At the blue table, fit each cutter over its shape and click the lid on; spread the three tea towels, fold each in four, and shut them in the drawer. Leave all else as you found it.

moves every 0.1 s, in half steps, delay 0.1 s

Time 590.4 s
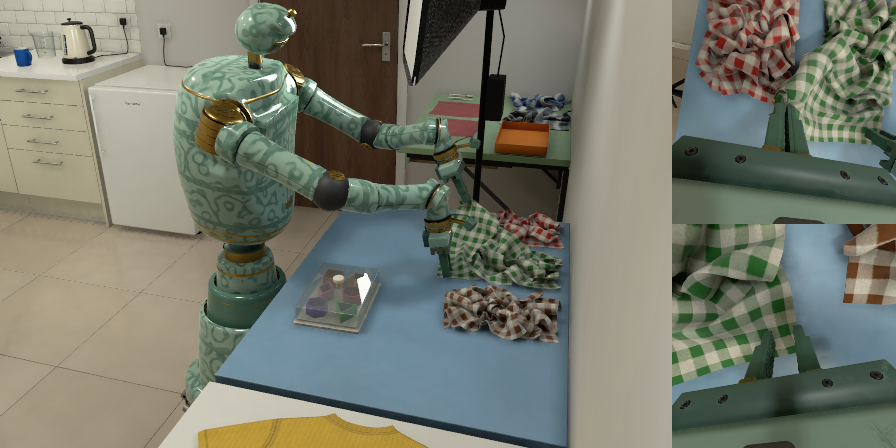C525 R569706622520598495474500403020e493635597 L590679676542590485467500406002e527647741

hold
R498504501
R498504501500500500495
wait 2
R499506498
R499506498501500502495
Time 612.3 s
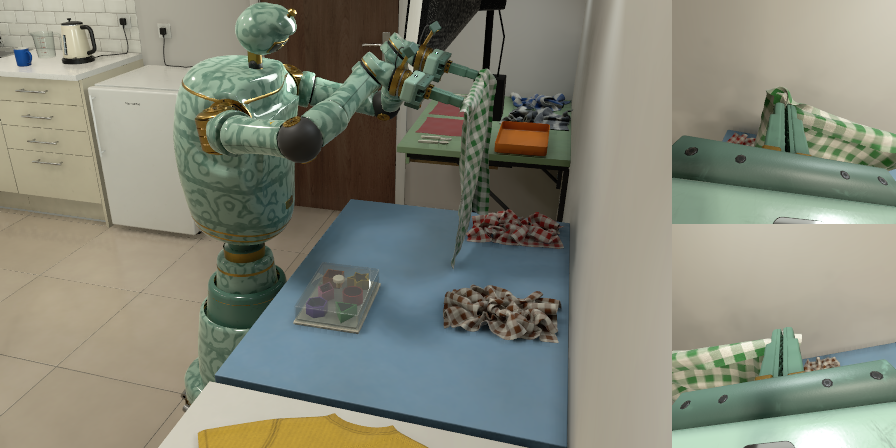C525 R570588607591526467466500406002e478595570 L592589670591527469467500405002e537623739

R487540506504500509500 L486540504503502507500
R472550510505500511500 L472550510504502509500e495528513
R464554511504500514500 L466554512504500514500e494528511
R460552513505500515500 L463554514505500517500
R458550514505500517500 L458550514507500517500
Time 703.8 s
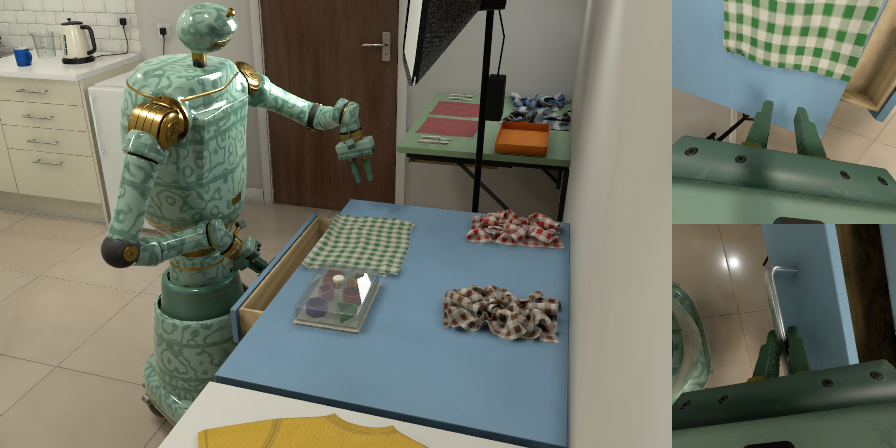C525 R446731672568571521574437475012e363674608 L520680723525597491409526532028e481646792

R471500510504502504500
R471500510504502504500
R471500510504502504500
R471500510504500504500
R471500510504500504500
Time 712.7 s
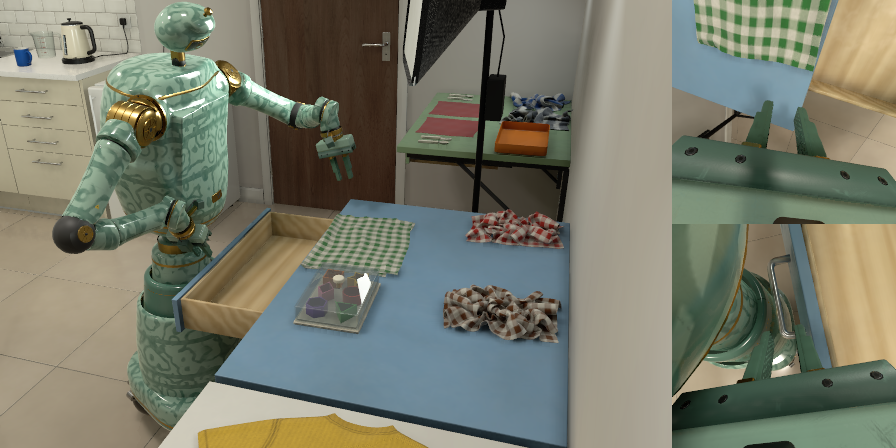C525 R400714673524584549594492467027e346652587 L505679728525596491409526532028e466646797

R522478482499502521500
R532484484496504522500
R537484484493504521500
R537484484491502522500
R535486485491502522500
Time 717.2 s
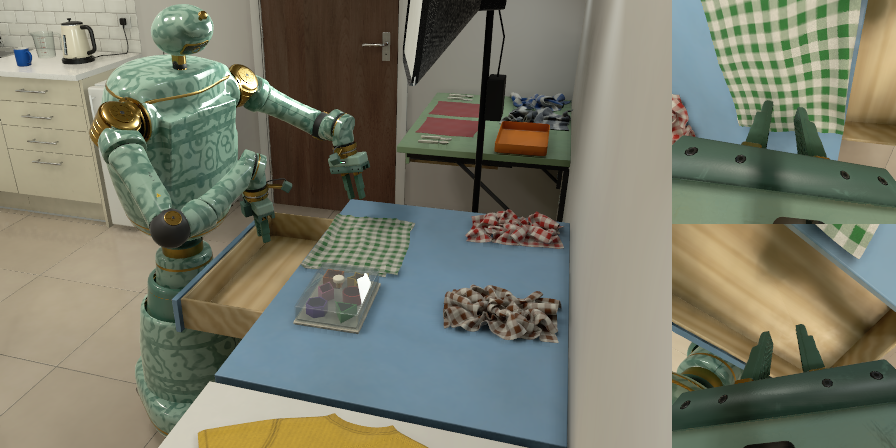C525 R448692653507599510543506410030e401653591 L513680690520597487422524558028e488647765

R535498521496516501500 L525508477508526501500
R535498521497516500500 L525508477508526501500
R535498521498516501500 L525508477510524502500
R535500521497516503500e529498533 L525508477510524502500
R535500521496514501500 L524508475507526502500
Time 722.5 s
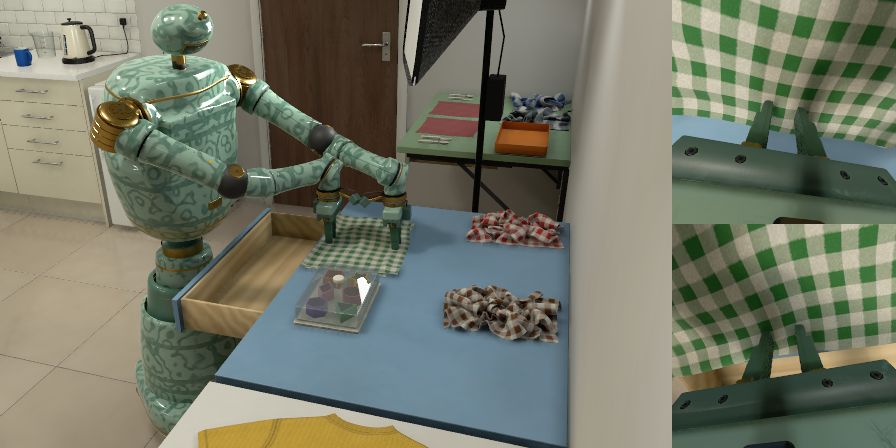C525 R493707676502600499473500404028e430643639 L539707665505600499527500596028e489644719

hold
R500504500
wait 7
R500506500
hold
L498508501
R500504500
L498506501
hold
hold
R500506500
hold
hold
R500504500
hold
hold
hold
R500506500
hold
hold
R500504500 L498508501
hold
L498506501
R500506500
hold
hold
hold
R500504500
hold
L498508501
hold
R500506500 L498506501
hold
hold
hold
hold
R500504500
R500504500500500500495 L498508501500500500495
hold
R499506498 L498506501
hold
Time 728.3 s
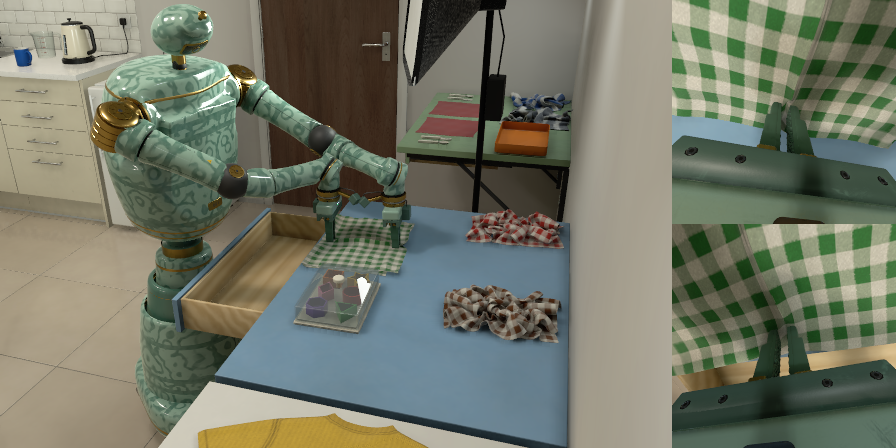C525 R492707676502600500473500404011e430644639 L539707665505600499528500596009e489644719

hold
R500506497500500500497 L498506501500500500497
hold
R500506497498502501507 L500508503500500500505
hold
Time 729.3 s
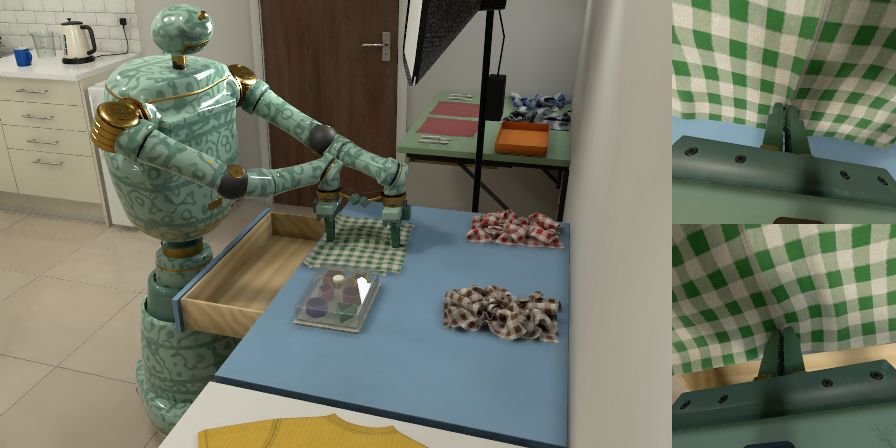C525 R492707676502600500473500404000e430644639 L539707665505600498528500596005e489644719

hold
hold
R499504498 L500508500
hold
L500506503
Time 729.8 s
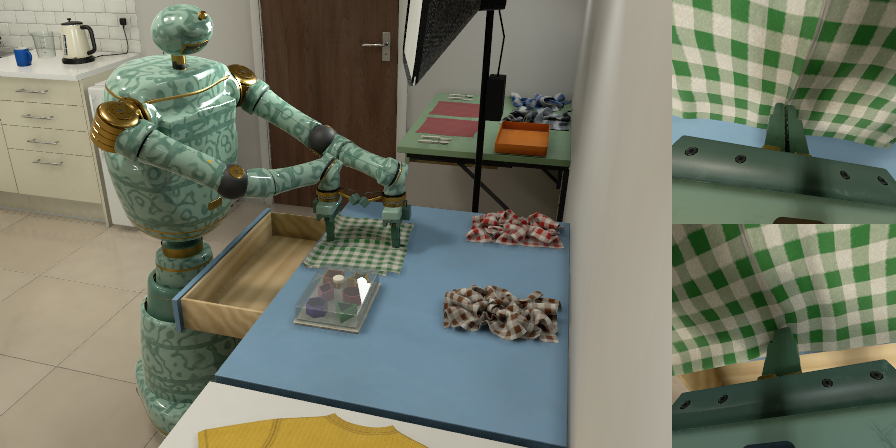C525 R492707676502600500473500404000e430644639 L539707664505600498528500596002e489644719

R502506499
hold
R499506498
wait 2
R499500498
R500494497500500500510
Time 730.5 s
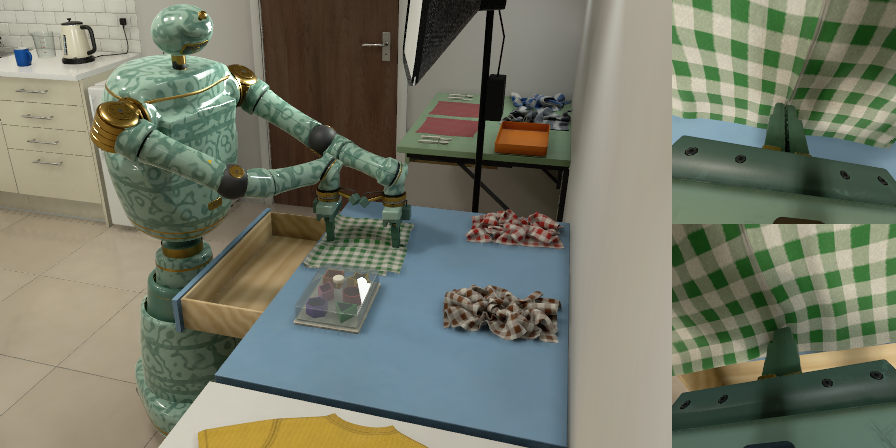C525 R492707676502600500473500404000e430644639 L539707665505600498528500596002e489644719

R503484497500500500507
R506476498500500500530
R509476498
R512480498500500500540
R513490497500500500524
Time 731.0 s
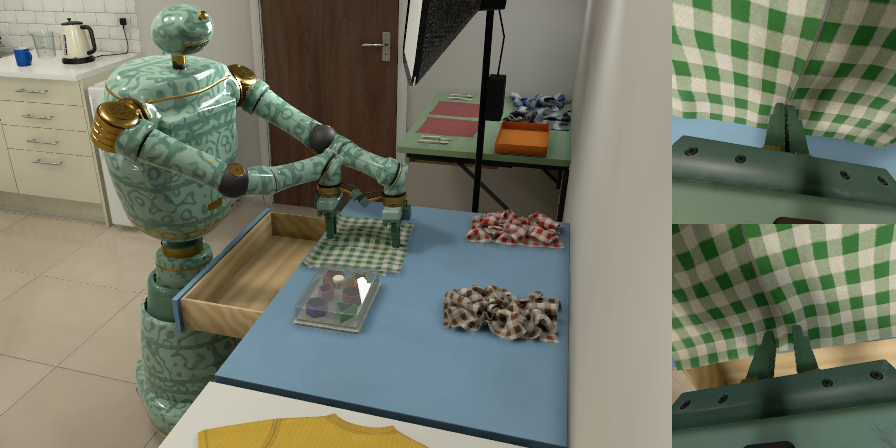C525 R493702676502600500473500404030e431642638 L539707665505600498528500596002e489644719

R512496496
hold
hold
hold
hold
hold
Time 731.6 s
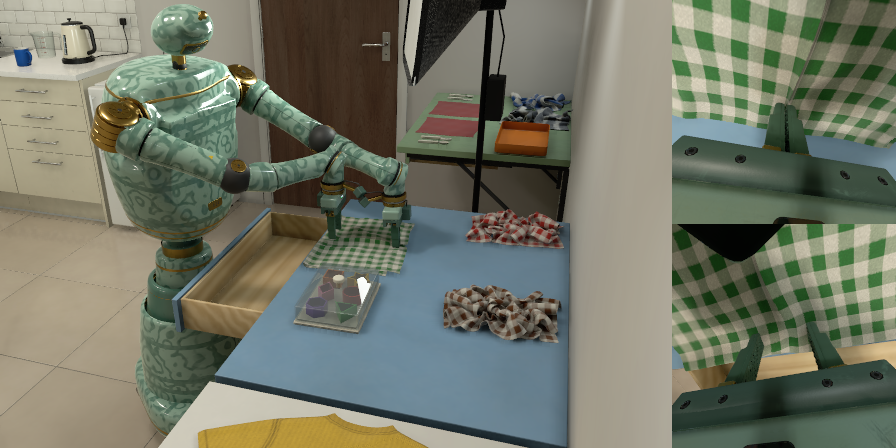C525 R496701675502600500473500404054e432640639 L539707665505600498528500596002e489644719

R500502500
hold
hold
R501500502
hold
hold
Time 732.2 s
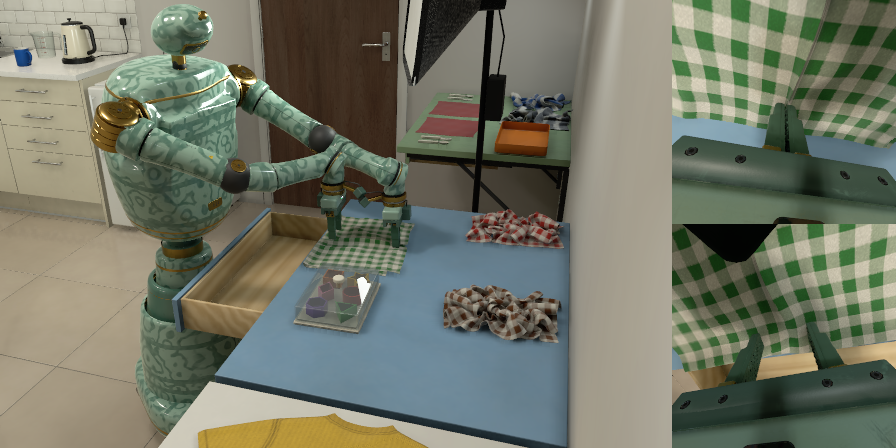C525 R496701675502600500473500404054e432640639 L539707665505600498528500596002e489644719

R502502499
R500506497
R499512498
R499518498
R499518498
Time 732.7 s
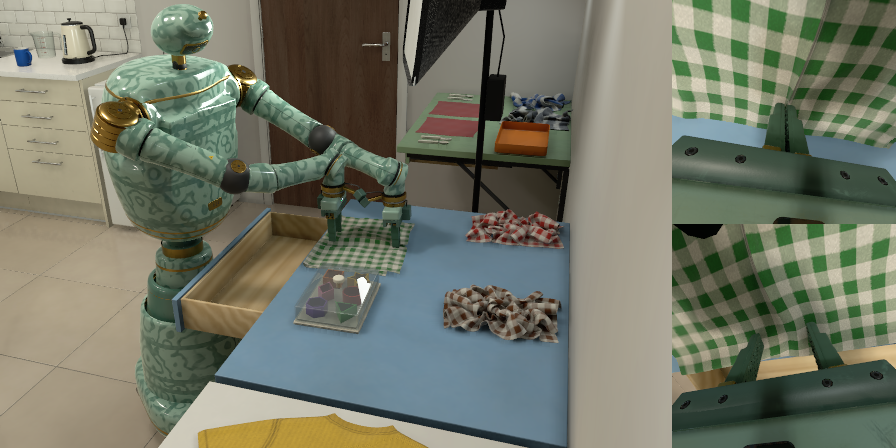C525 R496703675502600500473500404054e432640640 L539707665505600498528500596002e489644719

R500516497
R500510497
R500506500
hold
hold
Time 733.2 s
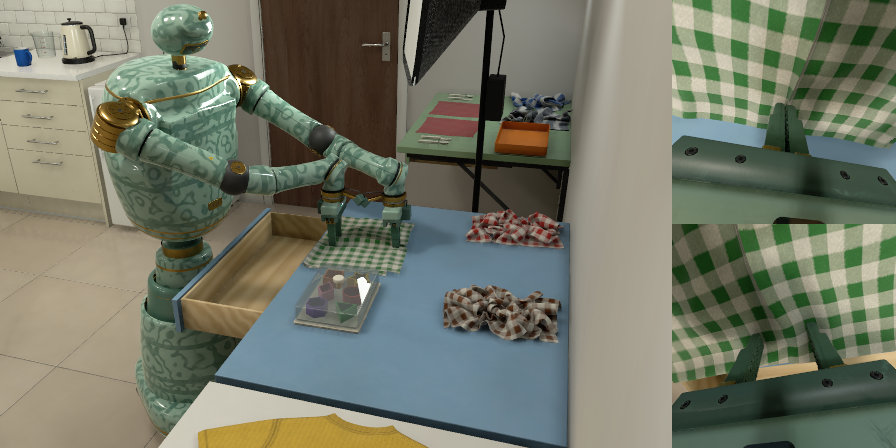C525 R496706674502600500473500404054e431642641 L539707665505600498528500596002e489644719

hold
R500502500
R500504500
R500506500
R500508500
R500508500500500500496
hold
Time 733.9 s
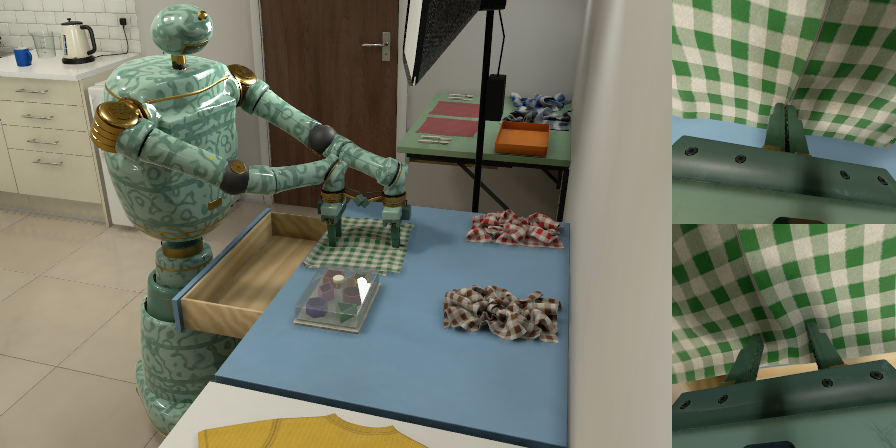C525 R496707674502600500473500404054e431641641 L539707665505600498528500596002e489644719

hold
R500506500500500500497
hold
hold
R499506498500500500497
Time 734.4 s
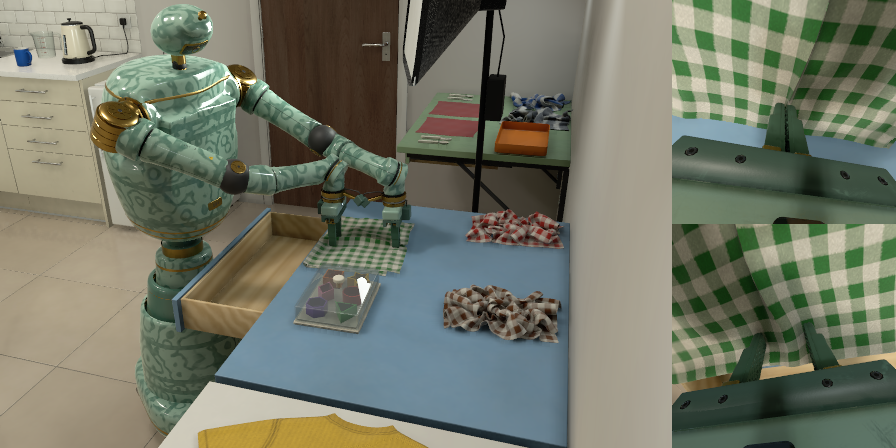C525 R496707674502600499473500404048e431641641 L539707665505600498528500596002e489644719

hold
hold
R499508498
R500508500500500500496
hold
hold
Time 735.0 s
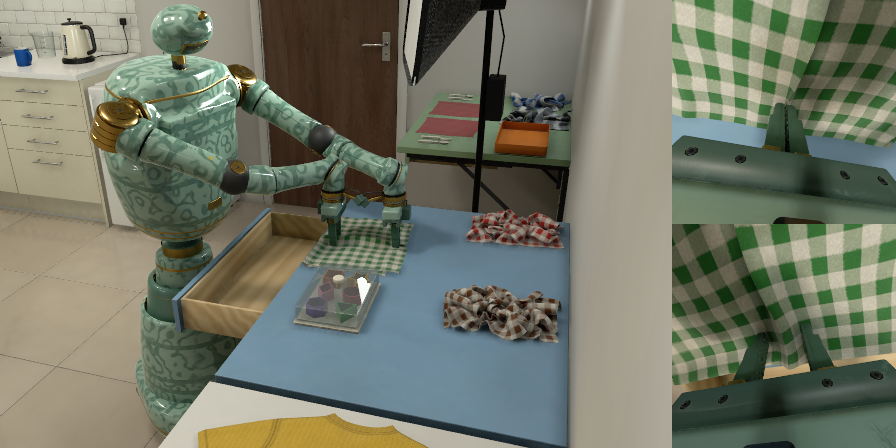C525 R496707674502600499473500404041e431641641 L539707665505600498528500596002e489644719

R499506498
R499506498500500500495
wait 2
R500508500
R500508500500500500496
hold
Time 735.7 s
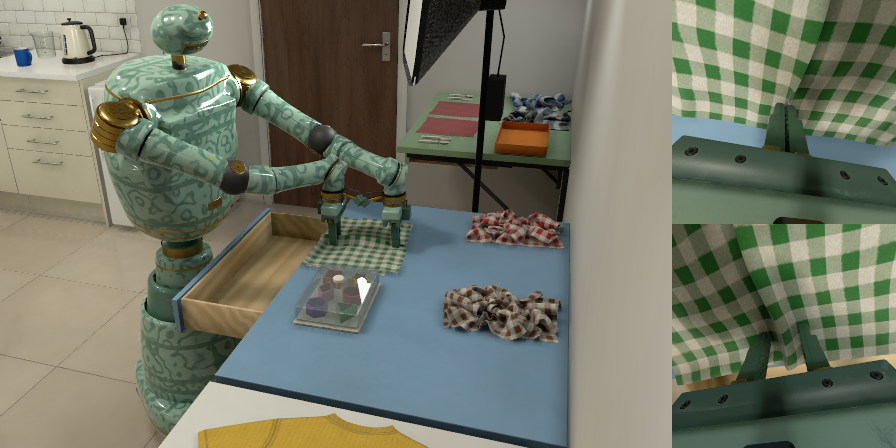C525 R496707674502600499473500404036e431641641 L539707665505600498528500596002e489644719

R499506498500500500497
hold
hold
hold
R499508498500502500497
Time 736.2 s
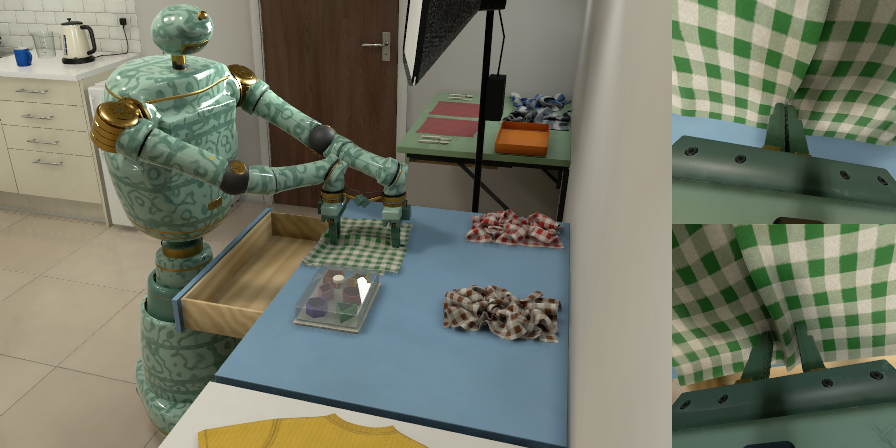C525 R496707674502600499473500404030e431642641 L539707665505600498528500596002e489644719

hold
hold
hold
R500506500501500502496
hold
R500508500500500500497
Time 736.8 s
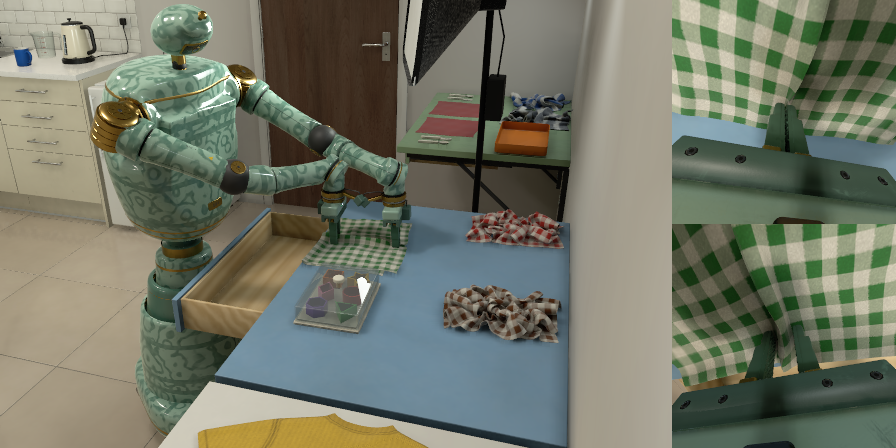C525 R496707674502600500473500404023e431641641 L539707665505600498528500596002e489644719

hold
R499506498
hold
R500508500500500500497
hold
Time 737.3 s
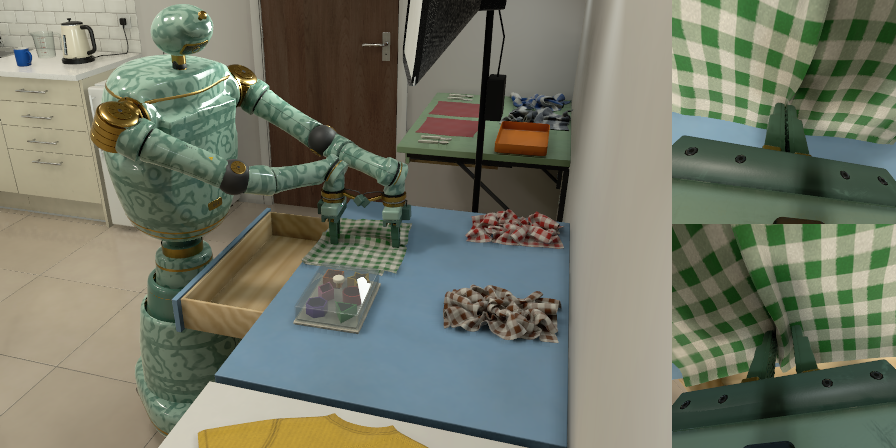C525 R496707674502600500473500404018e431642641 L539707665505600498528500596002e489644719

hold
R497506500
R497506500500500500495
hold
R500508500
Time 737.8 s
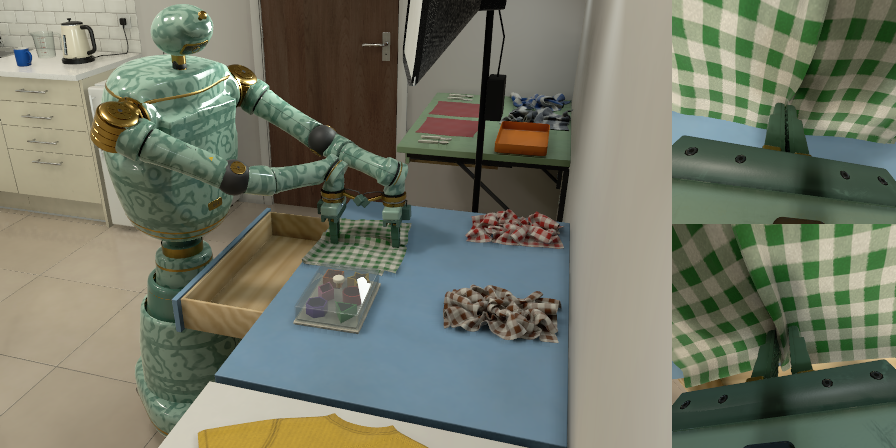C525 R496707674502600500473500404014e431642641 L539707665505600498528500596002e489644719

hold
R500506500500500500496
hold
R498506501500500500497
hold
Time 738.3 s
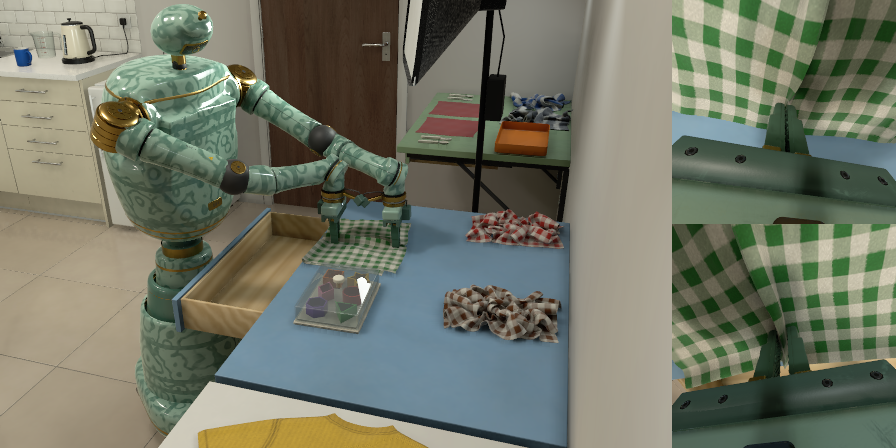C525 R496707674502600499473500404005e431642641 L539707665505600498528500596002e489644719

R500508500500500500504
hold
R500500500 L500500500
hold
hold
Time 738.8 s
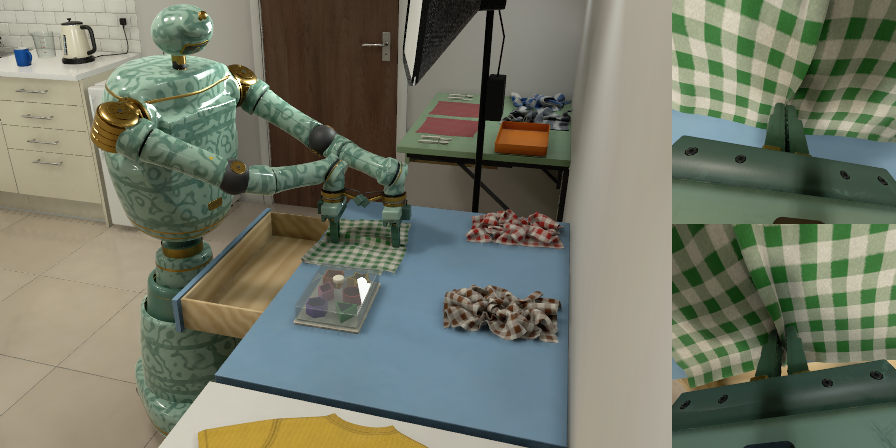C525 R496707674502600499473500404008e431641641 L539707664505600498528500596002e489644719

hold
hold
R500500500500500500495
hold
hold
hold
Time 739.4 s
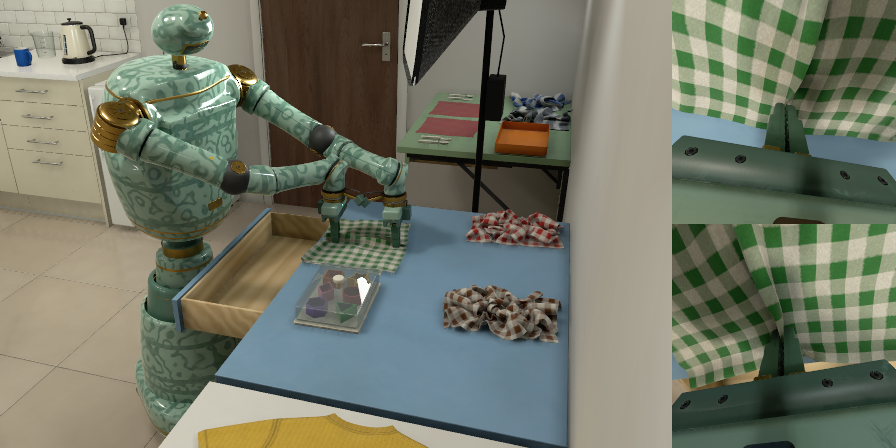C525 R496707674502600499473500404003e431641641 L539707665505600498528500596002e489644719

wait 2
L500500500500500500510
L500498500500500500512
L500494500
L498490501500500500506
L497484503
L496478501500500500520
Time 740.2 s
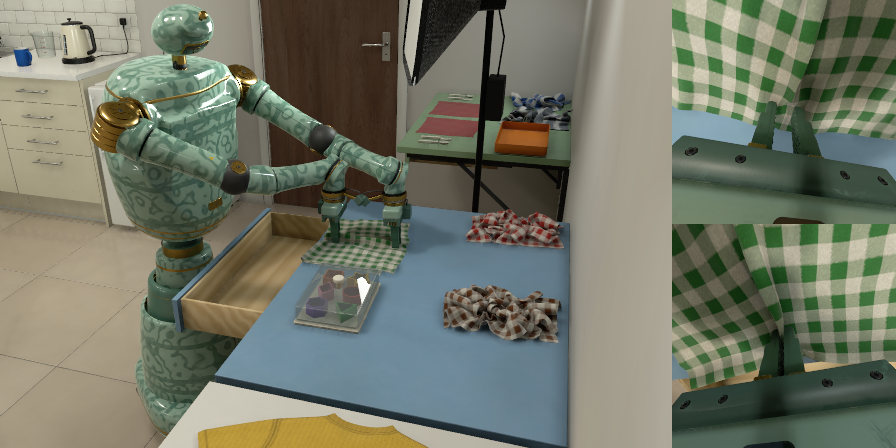C525 R496707674502600499473500404003e431641641 L539706665505600499528500596020e489644720

L493480504
L490484503500500500516
L490492503
L490498503
L494502502
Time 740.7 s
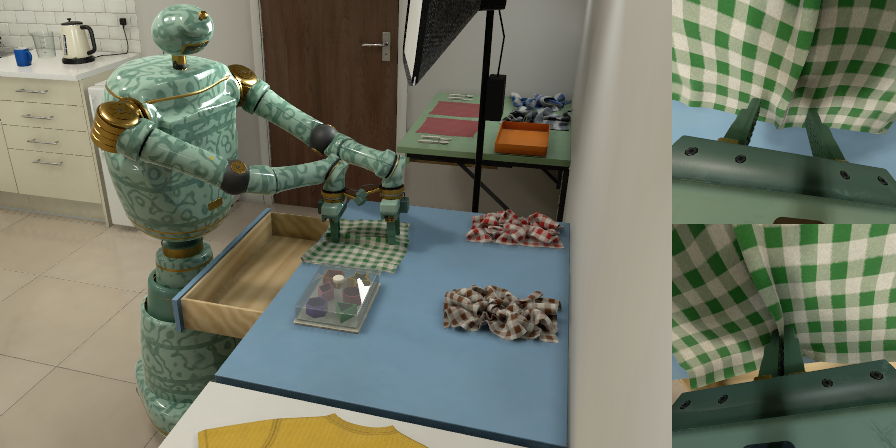C525 R496707674502600499473500404003e431641641 L537702665505600499528500596056e490645723

L498502501
hold
hold
L499502498
L499506498
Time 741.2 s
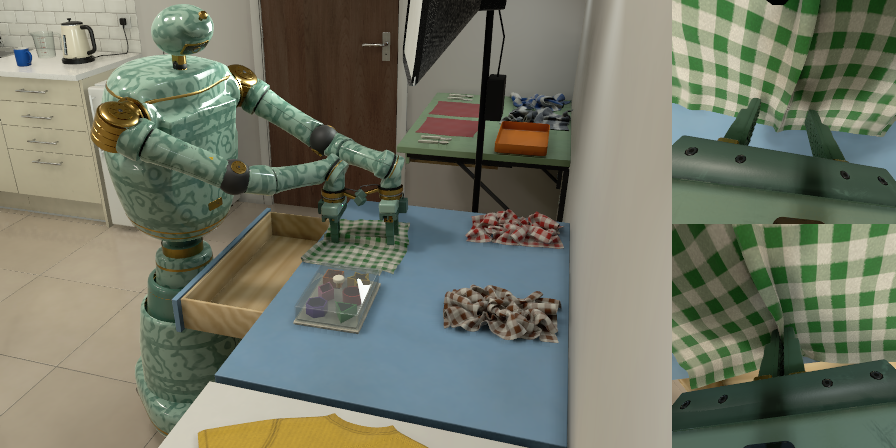C525 R496707674502600499473500404003e431641641 L536702665505600499528500596056e489645723

L498510501
L498514501
L500514500
L499512498
L499510498
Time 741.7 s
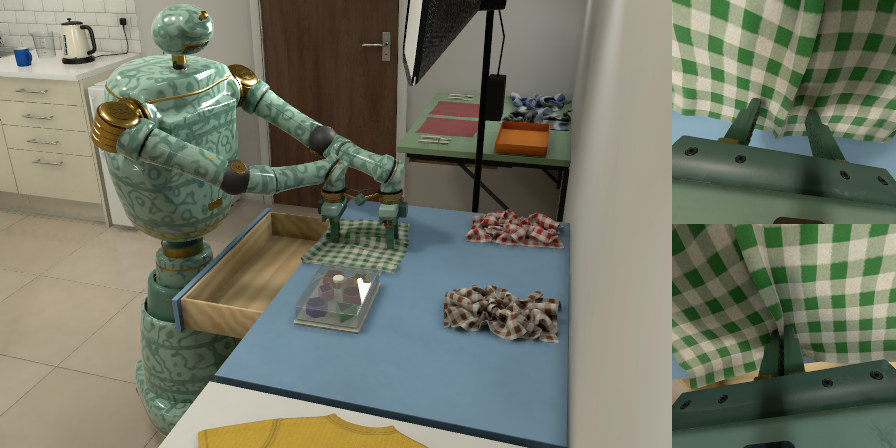C525 R496707674502600499473500404003e431641641 L536706665505600499528500596056e489646722

hold
L500502500
hold
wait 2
L498500501
L498504501
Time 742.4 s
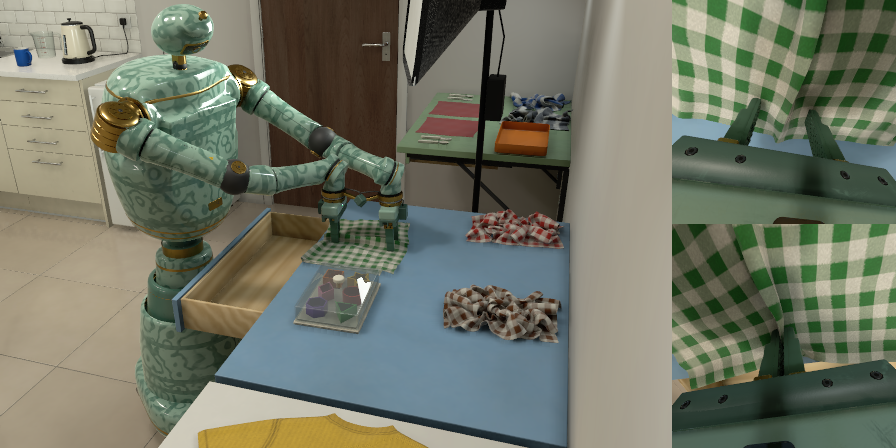C525 R496707674502600499473500404003e431641641 L536707665505600499528500596056e488646722

L500506500
L500508500
L498510501500500500495
L498508501
hold
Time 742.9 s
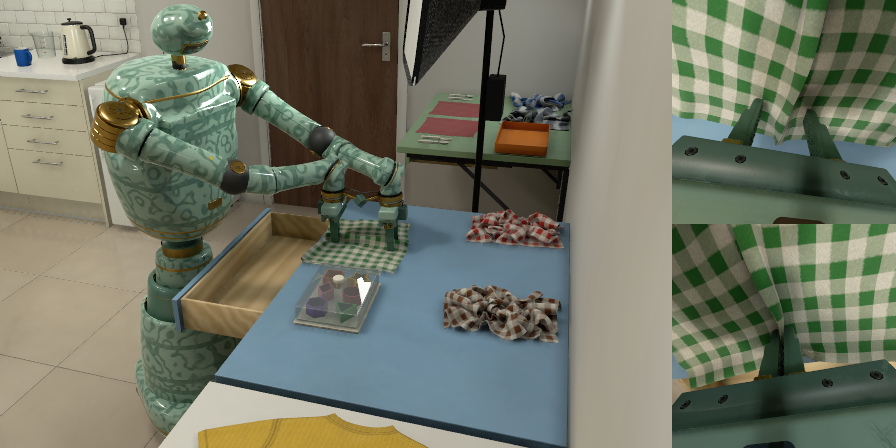C525 R496707674502600499473500404003e431641641 L536707665505600499528500596051e488646722

hold
L498508501500500500495
hold
L498506501
hold
L498508501500500500496
hold
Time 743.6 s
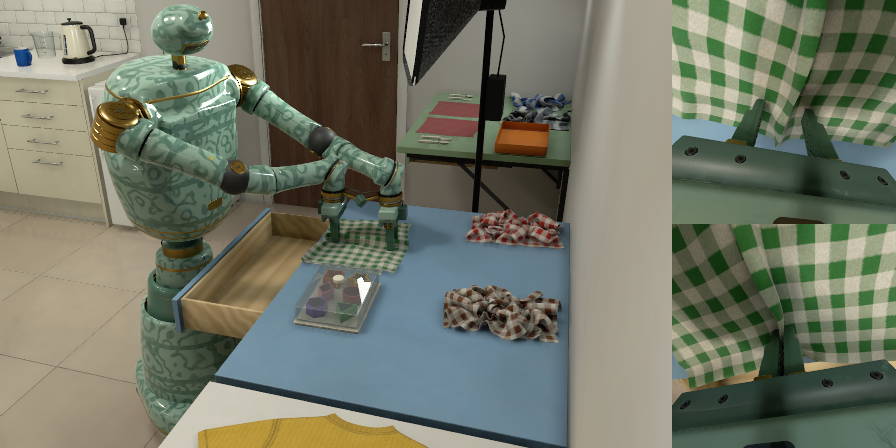C525 R496707674502600499473500404003e431641641 L536707665505600499528500596046e488646722

L498508501500500500497
hold
L498508501500500500497
hold
hold
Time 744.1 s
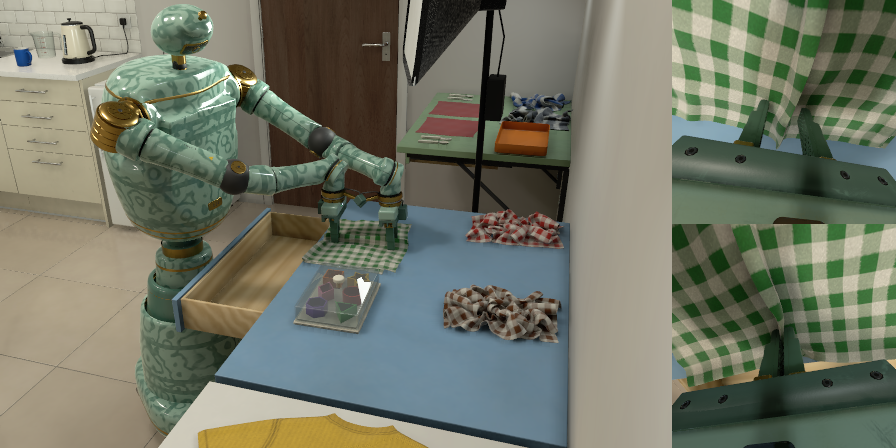C525 R496707674502600499473500404003e431641641 L536707665506600498528500596037e488646722

hold
L498506501500500500496
hold
L498508501500500500497
hold
L498508501500500500497
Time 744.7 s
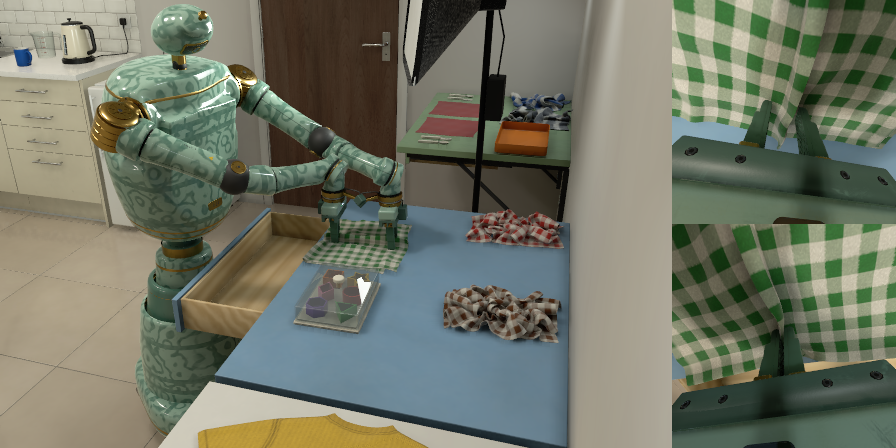C525 R496707674502600499473500404003e431641641 L536707665506600498528500596031e488647722

hold
hold
hold
L498508501500500503496
hold
L498508501500500500497
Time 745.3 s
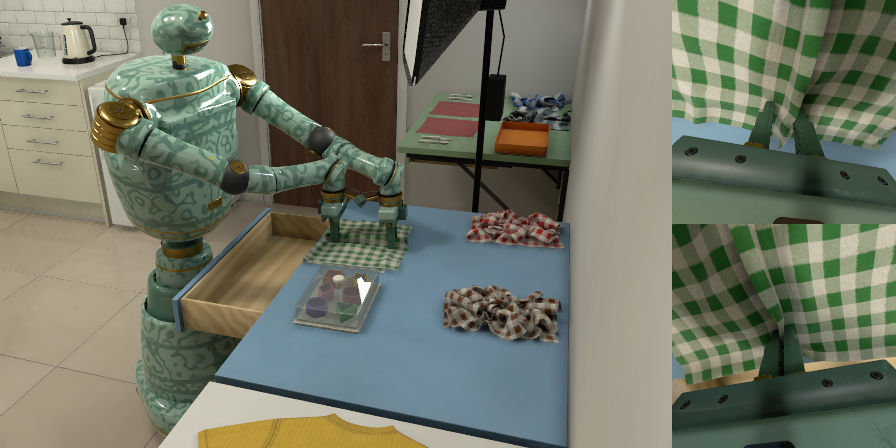C525 R496707674502600499473500404003e431641641 L536707665505600498528500596024e488646722

hold
L498506501500500500497
L498508501
L498508501500500500497
hold
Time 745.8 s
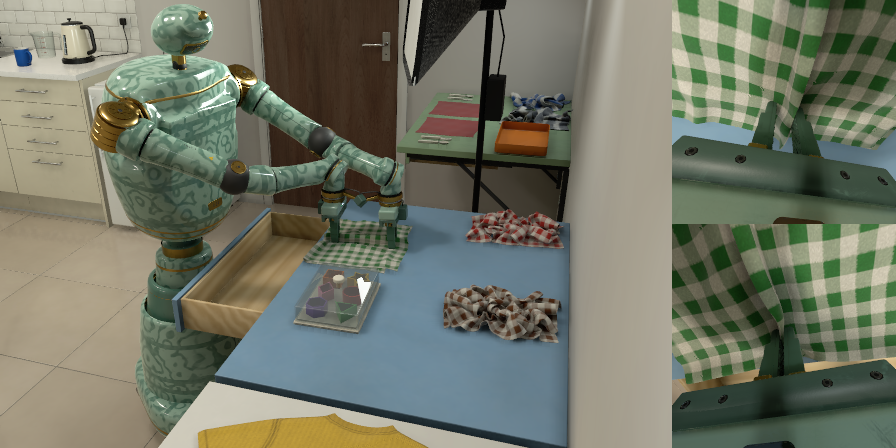C525 R496707674502600499473500404003e431641641 L536707665505600498528500596020e488646722

L498508501500500500497
hold
hold
hold
L498508501500500500495
hold
